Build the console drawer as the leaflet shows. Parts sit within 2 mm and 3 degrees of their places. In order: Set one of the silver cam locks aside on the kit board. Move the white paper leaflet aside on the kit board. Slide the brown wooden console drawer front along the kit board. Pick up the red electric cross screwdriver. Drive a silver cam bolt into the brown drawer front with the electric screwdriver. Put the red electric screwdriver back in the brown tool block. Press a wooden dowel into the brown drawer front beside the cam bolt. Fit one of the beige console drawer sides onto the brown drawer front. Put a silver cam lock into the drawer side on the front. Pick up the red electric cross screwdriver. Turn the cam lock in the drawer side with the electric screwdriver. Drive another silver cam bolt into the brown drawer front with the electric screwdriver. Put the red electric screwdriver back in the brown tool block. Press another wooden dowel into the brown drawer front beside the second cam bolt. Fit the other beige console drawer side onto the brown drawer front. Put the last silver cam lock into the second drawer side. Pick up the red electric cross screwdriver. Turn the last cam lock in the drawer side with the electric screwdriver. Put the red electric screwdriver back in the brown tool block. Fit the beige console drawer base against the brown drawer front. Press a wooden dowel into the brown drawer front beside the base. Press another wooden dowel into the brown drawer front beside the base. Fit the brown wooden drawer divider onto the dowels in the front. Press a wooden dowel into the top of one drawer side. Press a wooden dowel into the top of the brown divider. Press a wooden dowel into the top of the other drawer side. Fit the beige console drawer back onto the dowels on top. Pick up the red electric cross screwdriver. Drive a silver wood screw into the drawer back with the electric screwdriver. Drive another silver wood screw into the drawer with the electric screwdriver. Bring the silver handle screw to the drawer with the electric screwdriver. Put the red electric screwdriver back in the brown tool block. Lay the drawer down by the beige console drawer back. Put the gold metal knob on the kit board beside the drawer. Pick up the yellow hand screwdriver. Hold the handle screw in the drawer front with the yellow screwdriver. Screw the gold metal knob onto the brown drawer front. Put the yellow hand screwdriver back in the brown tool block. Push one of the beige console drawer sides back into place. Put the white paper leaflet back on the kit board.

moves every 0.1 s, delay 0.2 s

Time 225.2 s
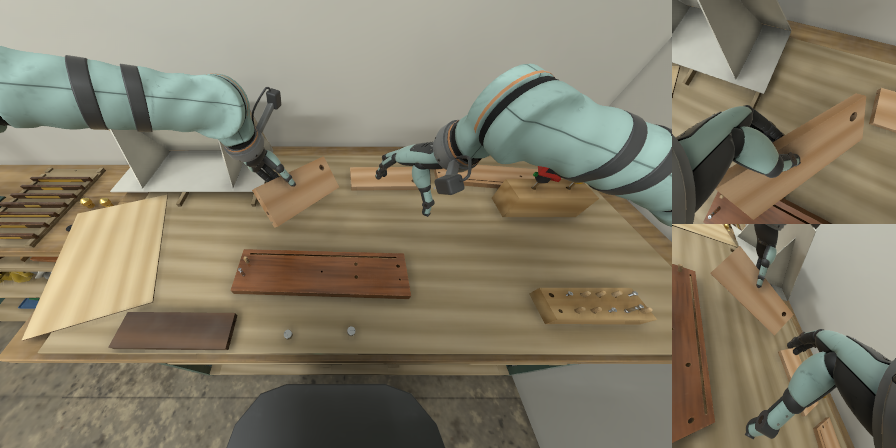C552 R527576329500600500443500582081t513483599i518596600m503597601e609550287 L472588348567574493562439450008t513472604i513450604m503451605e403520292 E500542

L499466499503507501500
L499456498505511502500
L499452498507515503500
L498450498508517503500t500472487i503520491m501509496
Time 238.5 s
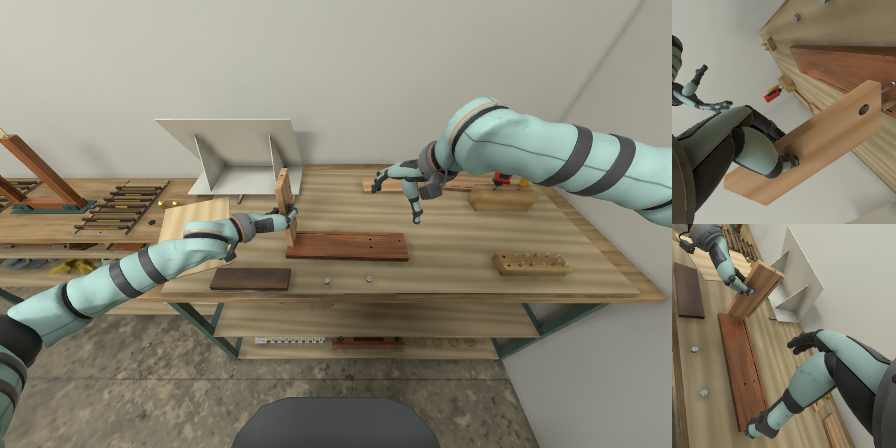C546 R527580342500600500443500582081t513483599i518596600m503597601e608545293 L465603362512528595401502512009t511472604i515451604m503450606e383587275 E500542

L500501498
L500502499
L500502499
L500502499
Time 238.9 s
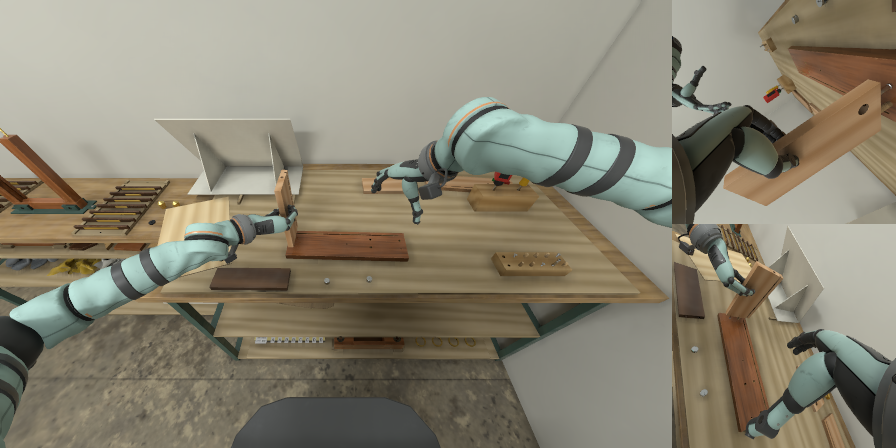C546 R527580342500600500443500582081t513483599i518596600m503597601e608545293 L465604362512527595401501512009t511472604i515451604m502450606e383587275 E500542

L500502499
L500501499
hold
L500500499
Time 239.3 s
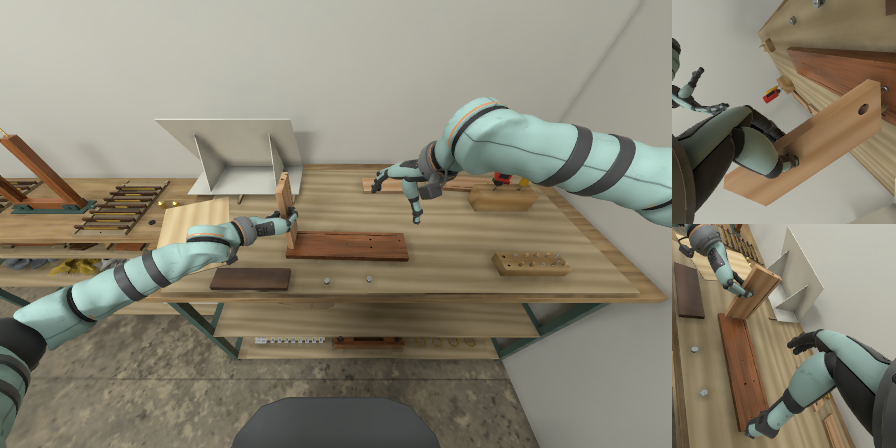C546 R527580342500600500443500582081t513483599i518596600m503597601e608545293 L465606362512527595401502512009t511472604i515450604m502450606e383588275 E500542

hold
hold
L499500499
L499502499
L500503499
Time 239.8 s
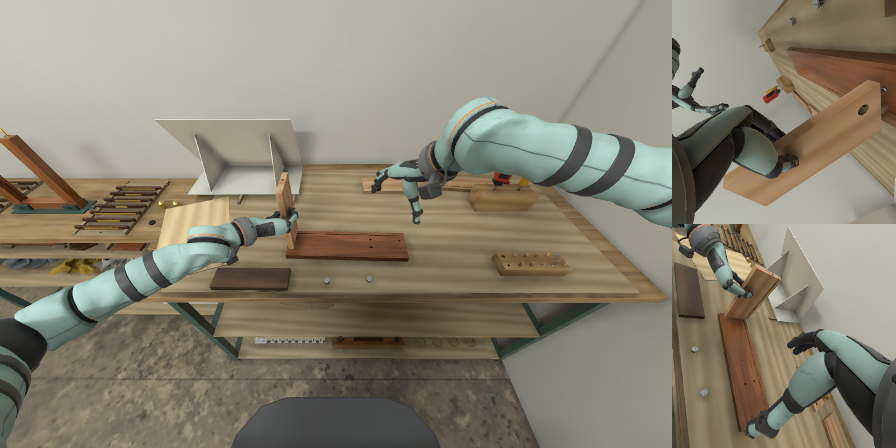C546 R527580342500600500443500582081t513483599i518596600m503597601e608545293 L465606362512527595401502512009t510472604i515450604m502450606e383589275 E500542

L500503499
Lt504473488i502518492m501511494
L499502500
Li501517493
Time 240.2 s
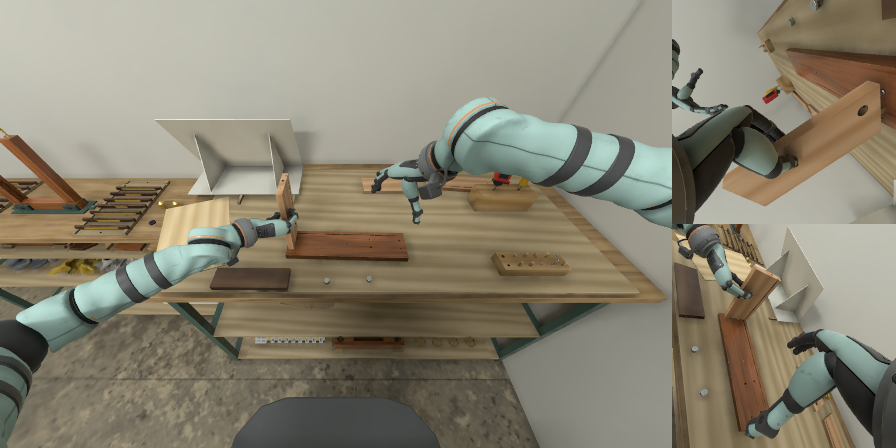C546 R527580342500600500443500582081t513483599i518596600m503597601e608545293 L465607362512527595401502512009t509472603i515450604m502450606e383589275 E500542

Li498513495
L500499499500500500500t505473488i497512496m502510495
hold
Li497514494m502511494
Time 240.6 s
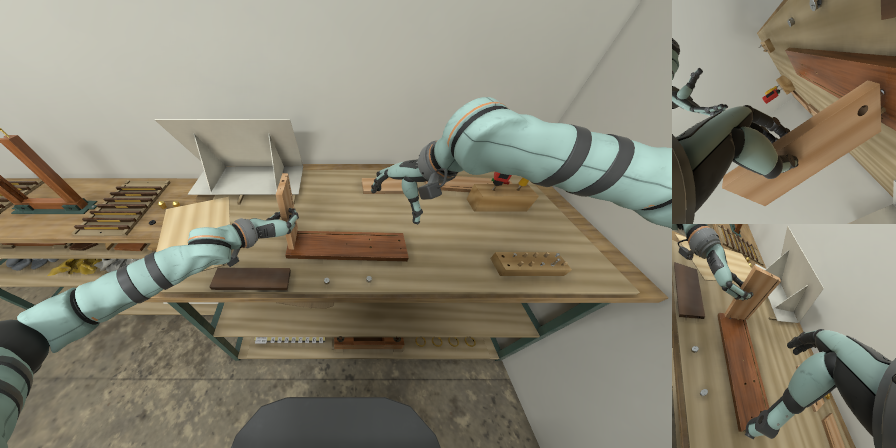C546 R527580342500600500443500582081t513483599i518596600m503597601e608545293 L465607362512527595401502512009t510471604i521450605m502450606e383589275 E500542

L500499499m501513494
L500498499
hold
hold
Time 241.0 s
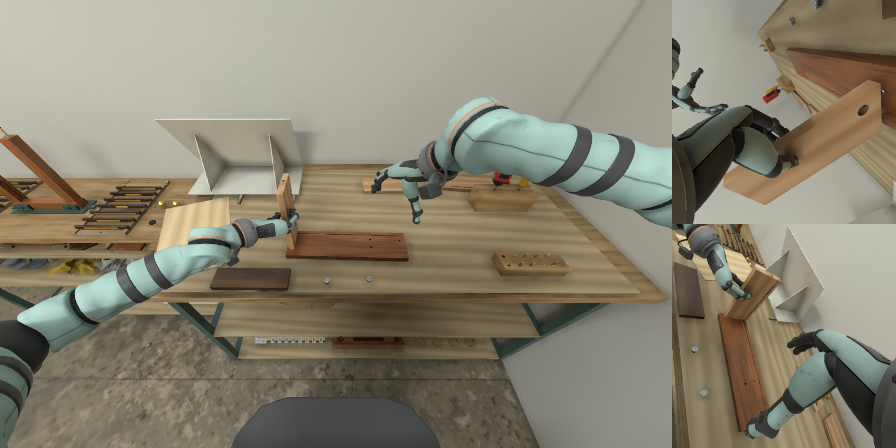C546 R527580342500600500443500582081t513483599i518596600m503597601e608545293 L465607362512527595401502512009t510471604i520450605m502450606e384589275 E500542

Lt506474488i497515493m502512494
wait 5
Lt503485495i499509497m500507497
Lt500499500i500501500m500501500
Lt500501500i500499500m500499500
Lt500501500i500498500m500498500
Lt500501499m500498499
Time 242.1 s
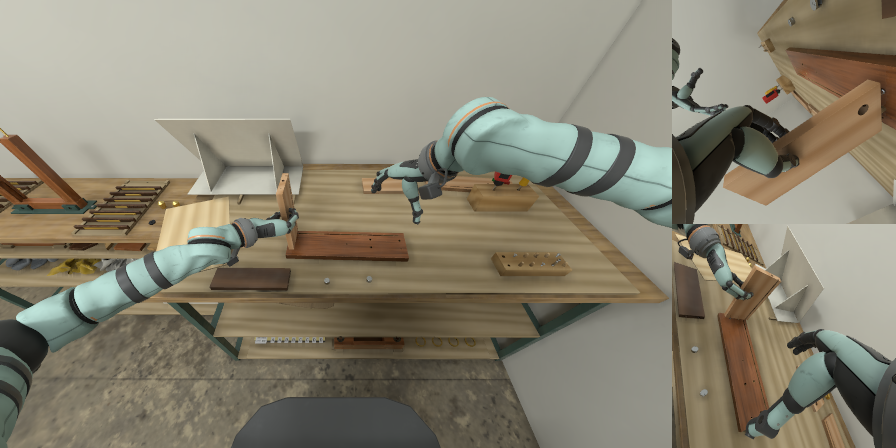C546 R527580342500600500443500582081t513483599i518596600m503597601e608545293 L465607362512527595401502512010t511472604i520449605m502449606e383589274 E500542

Lt500502500i500498500m500498500
Lt501508500i500492500m500492500
Lt502508501i499491500m501492500
Li499494500
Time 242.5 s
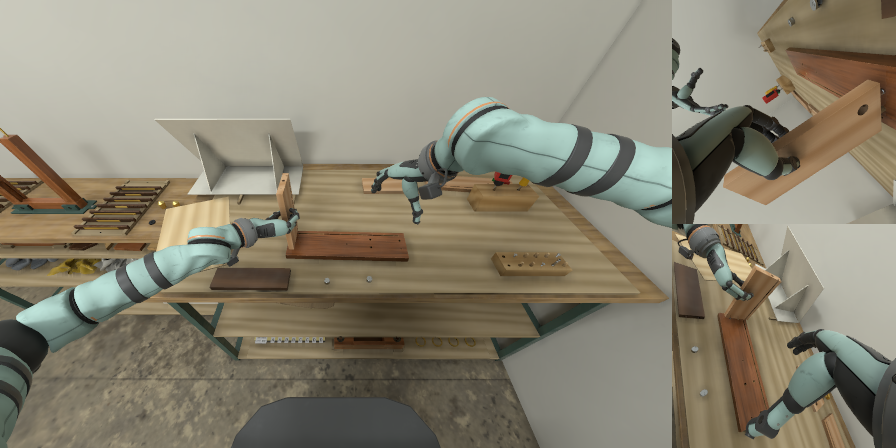C546 R527580342500600500443500582081t513483599i518596600m503597601e608545293 L465607362512527595401502512016t511475604i520446605m502446606e383589274 E500542

Li498498500
Li499500500
hold
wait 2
Rt503501501i500501500
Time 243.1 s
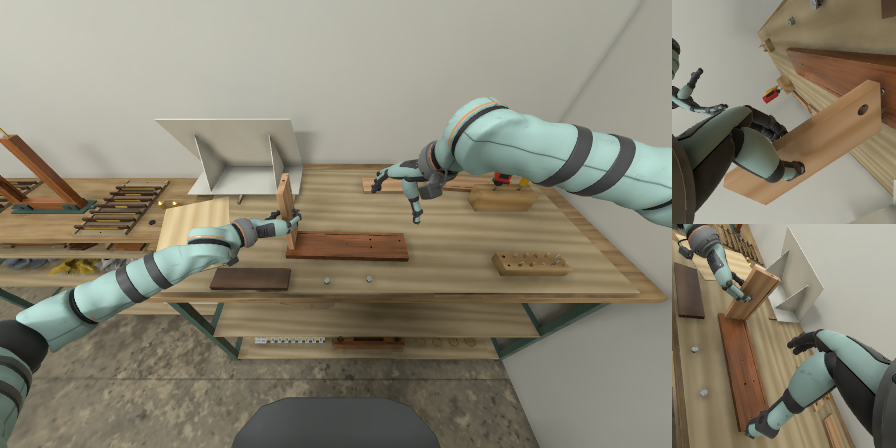C546 R527580342500600500443500582081t513483599i518596600m503597601e608545293 L465607362512527595401502512031t512482605i518439605m503439606e383589274 E500542

Rt525518504i501507496m500504500
Rt547544496i502512493m501512497
Rt549570480i504520485m501525490
Rt521582464i504515488m501525488
Rt490568464m500517489
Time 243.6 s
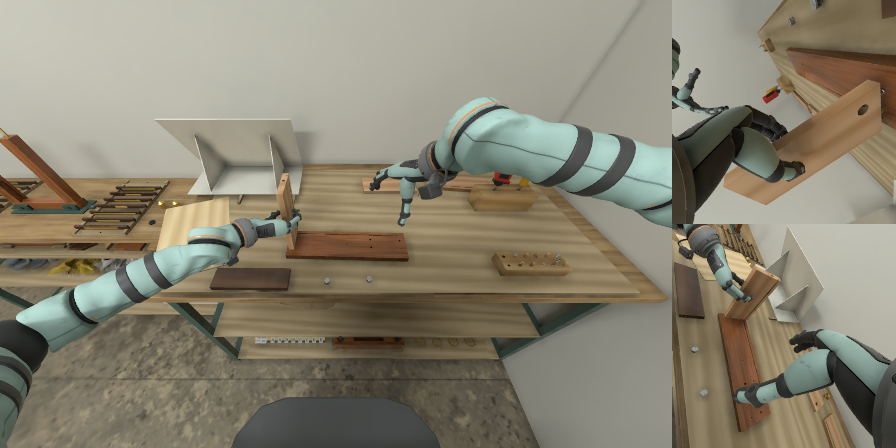C546 R527580342500600500443500582078t558519597i520609593m504610598e608545293 L465607362512527595401502512031t512482605i518439605m503439606e383589274 E500542

Rt478540479i501506494
Rt489512495i500502498m500503497
Rt495497504i495485513m499488509
Rt494484510i492457525m499448518
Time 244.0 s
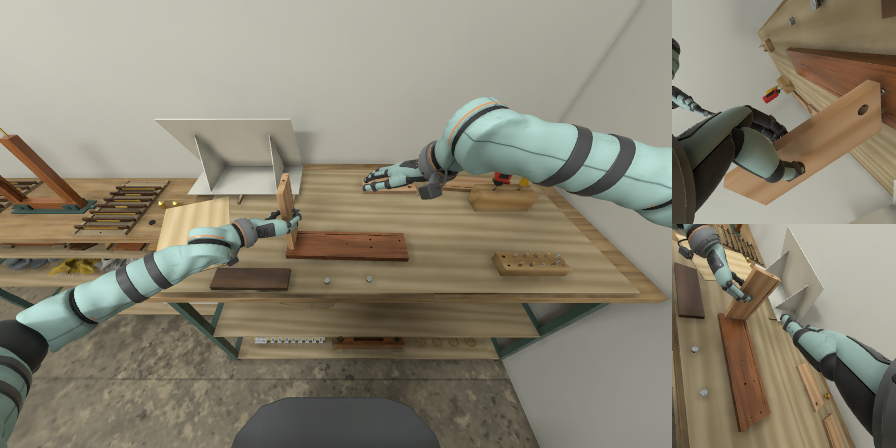C546 R527580342500600500443500582027t552584564i522620583m504627587e608545293 L465607362512527595401502512031t512482605i518439605m503439606e383589274 E500542

Rt484473510i492433521m501417495
Rt475465502i497437508m502426466
Rt474468494i500462500m499461460
Rt483478494i500490498m500487474
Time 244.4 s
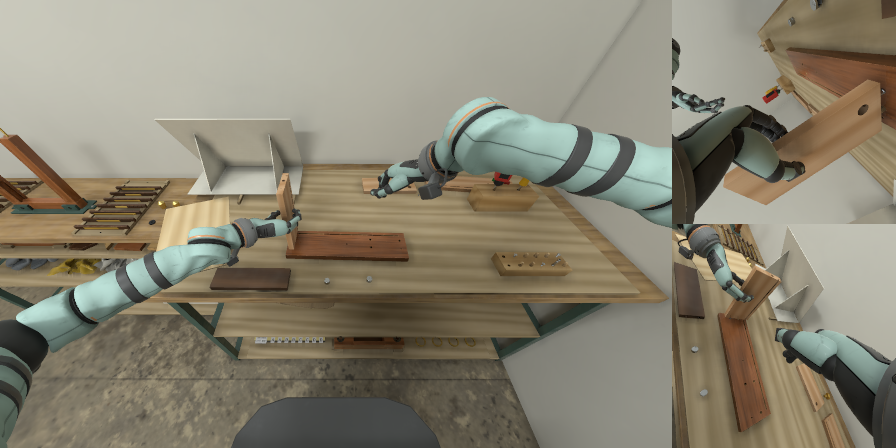C546 R527580342500600500443500582000t541565575i514568608m506560599e608545293 L465607362512527595401502512031t512482605i518439605m503439606e383589274 E500542

Rt490488496i500497499m501498491
Rt497497498m501499496
R495498501500498501500t497498498i500496499 L499499493
R483497506501494503500i500496499 L498500482500500501500
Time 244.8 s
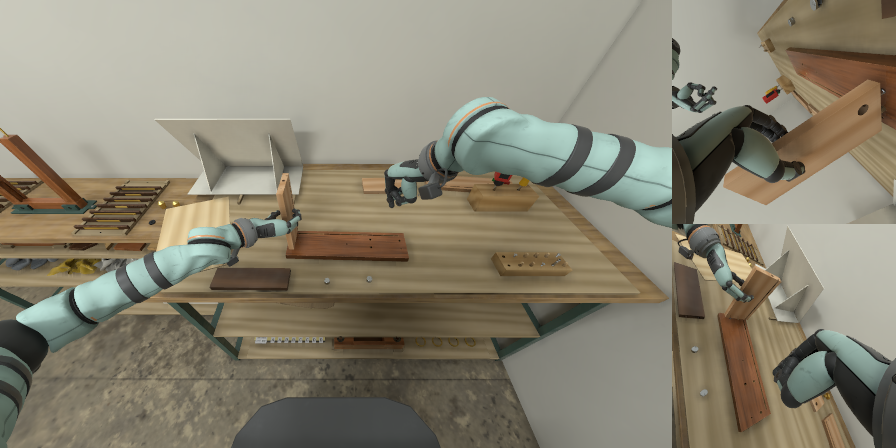C546 R527580342500600500443500582000t520539569i514544605m505537564e608545293 L465607362512527595401502512031t512482605i518439605m503439606e383589274 E500542

R472495511502489505500 L497500471
R463494514502486506500i500499500 L497498463
R459494516502485507500t500499500 L499498463
R457494517503484507500 L502500470
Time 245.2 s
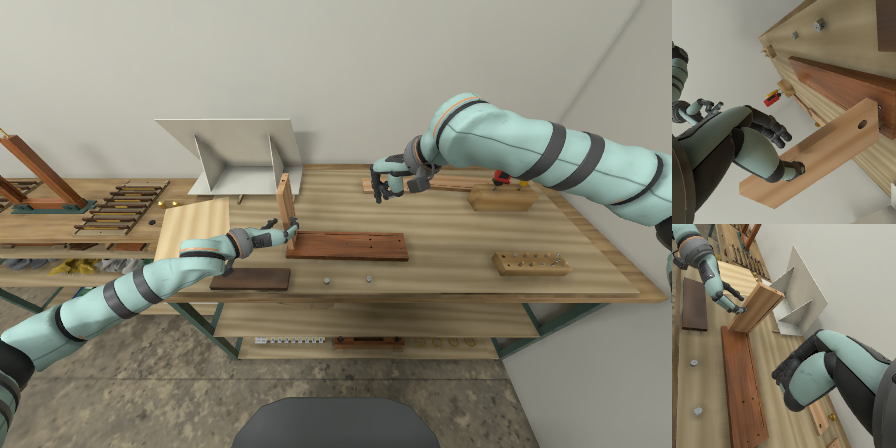C546 R518579346495600501433496574000t517538567i515540604m505537562e604548297 L464607353512528595401501512031t512482605i518439605m503439606e381591269 E500542

R457495518503484507500 L504501481
R458494518502484508500 L503501492
R458494518503484508500
R458495518503484508500 L501498499
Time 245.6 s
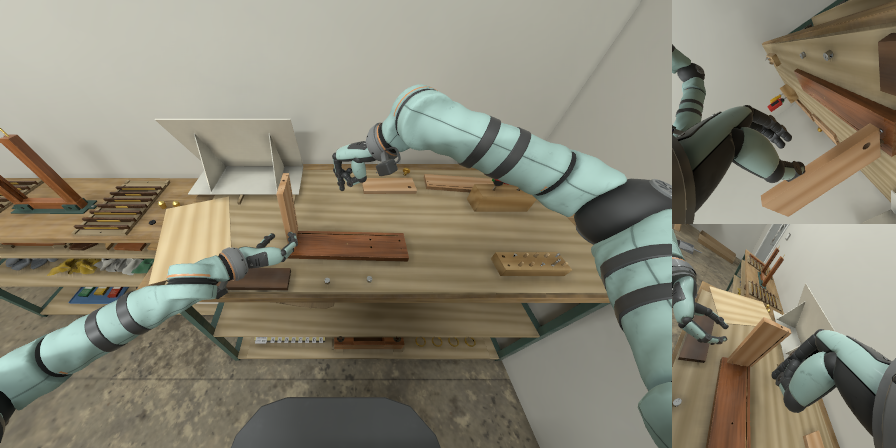C546 R497577355483599501417485553000t518537567i514540605m505537562e586555308 L465608342512527595401501512031t512482605i518439605m503439606e380596259 E500542

R458494517503484508500
R457493517503484508500
R460495516503485507500
R466499514503487506500
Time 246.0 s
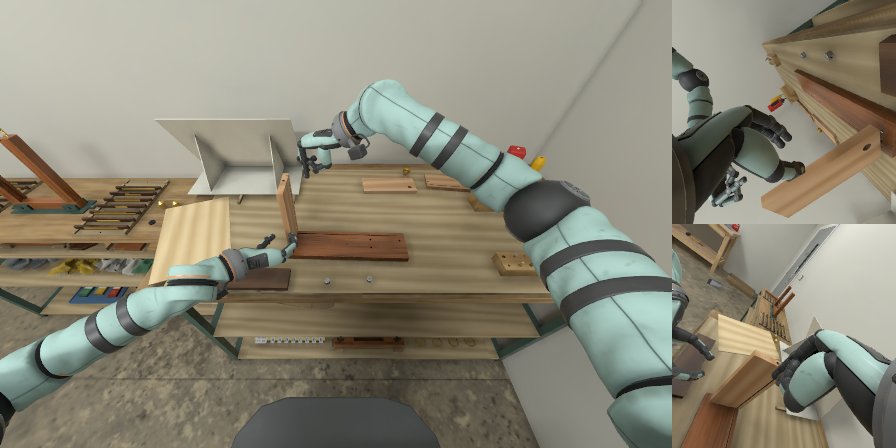C546 R480575362473596499409475534000t518537567i514540605m505537562e571558312 L465608342512528595401501512031t512482605i518439605m503439606e380596259 E500542

R476506509502491505500
R488515504501495503500
R498519500
R502518499
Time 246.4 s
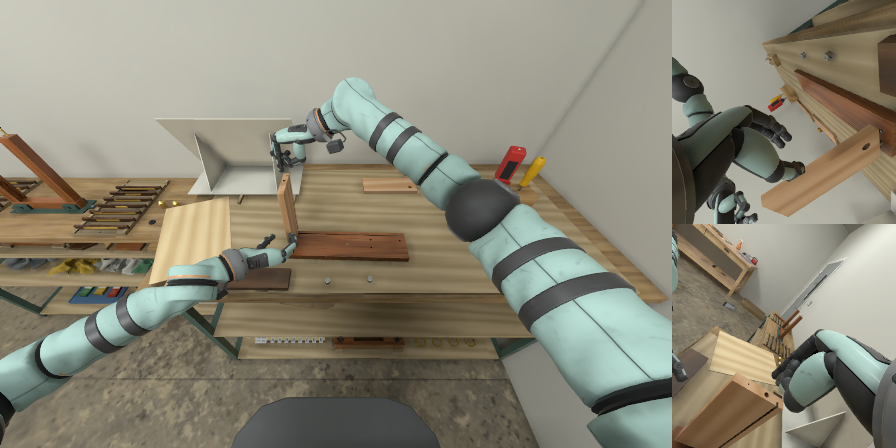C546 R467577367466594496407467517000t518537567i514540605m505537562e550558313 L465608342512527595401501512031t512482605i518439605m503439606e380596259 E500542

R502512499
R501505498
hold
hold
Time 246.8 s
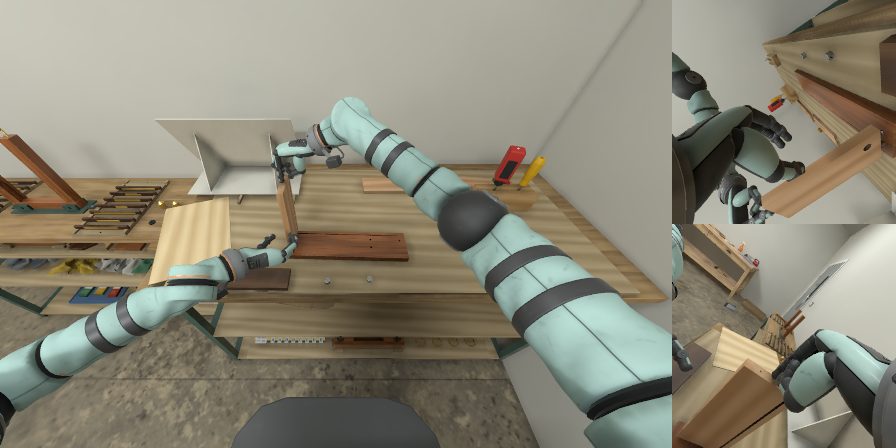C546 R466584368466594496407467516000t518537567i514540605m505537562e548563312 L465608342512527595401501512031t512482605i518439605m503439606e380596259 E500542

hold
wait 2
R503498498 L503499499
hold
hold
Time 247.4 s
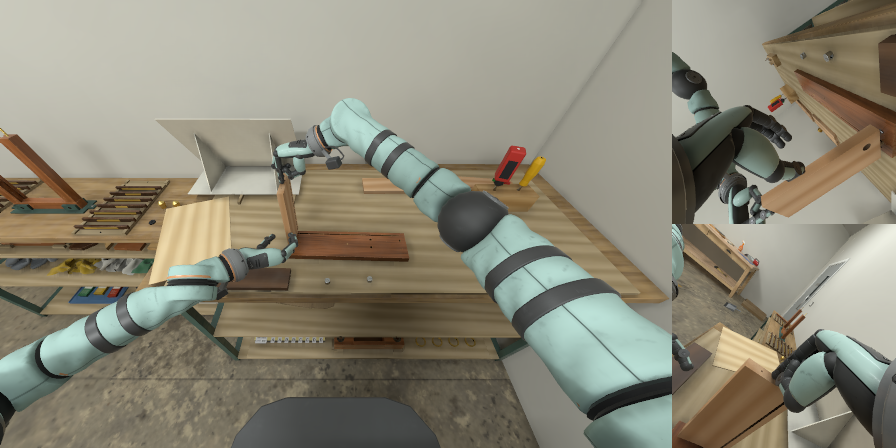C546 R466584368466594496407467516000t518537567i514540605m505537562e548563312 L465608342512527595401501512031t512482605i518439605m503439606e380597259 E500542

hold
R501500499
R501502499
R501504499
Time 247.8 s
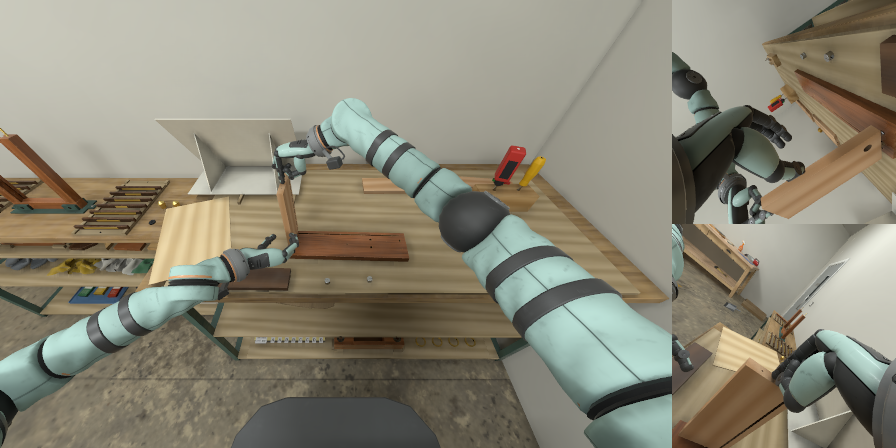C546 R466584368466594496407467516000t518537567i514540605m505537562e548563312 L466608342512527595401501512031t512482605i518439605m503439606e380597259 E500542

R502506498
R502508498
R501510500
R500511500500500499500
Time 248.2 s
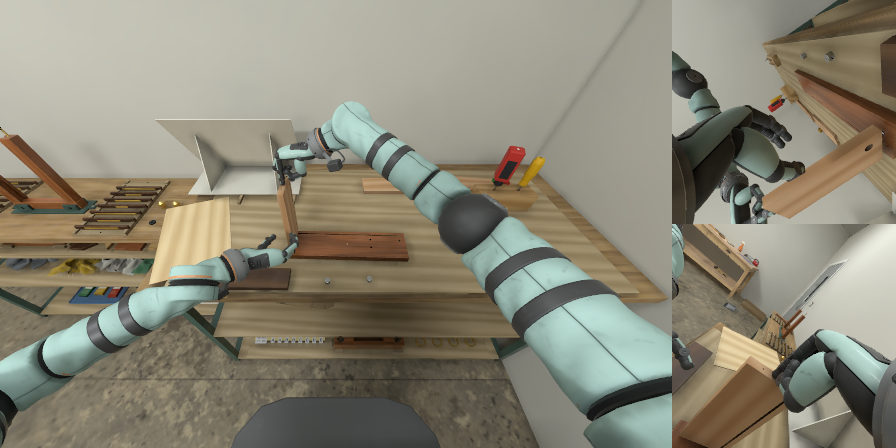C546 R466585368465594496407466516000t518537567i514541605m505537562e548564312 L466608342512527595401501512031t512482605i518439605m503439606e380597260 E500542

R500511499
R500512499
R500512499
R500513499
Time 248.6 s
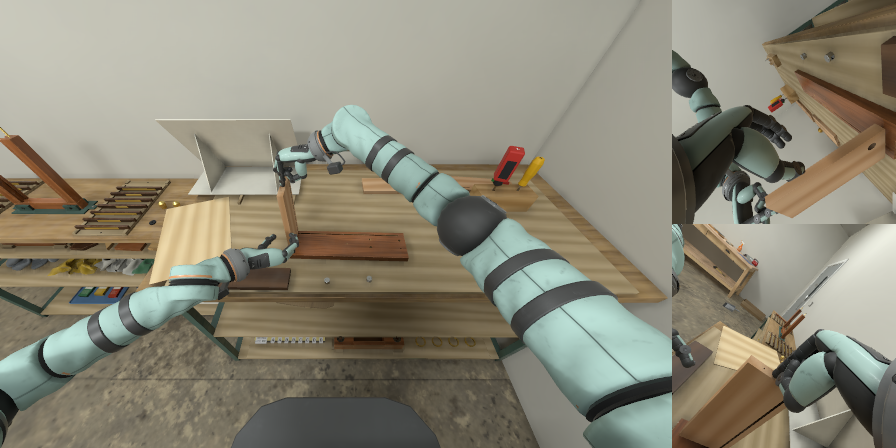C546 R466587368465594496408466517000t518537567i514542605m505537562e548565313 L466608343512527595401501512031t512482605i518439605m503439606e380597260 E500542

R499513500
R499513500i501496499
R499514499
Ri501496499
